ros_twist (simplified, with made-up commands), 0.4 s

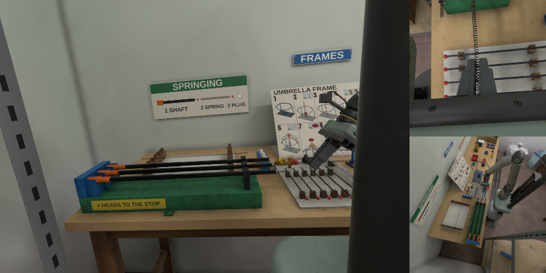R 320 70 75, -6 65 -76, 100 3 -5, 4. Camera -229 264 289, 96 15 -22, 13 -99 -9

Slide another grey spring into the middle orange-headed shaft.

twist: {linear: {x: -0.006, y: 0.133, z: 0.000}, angular: {x: 0.00, y: 0.00, z: 0.00}}
gripper: {position: 0.000}
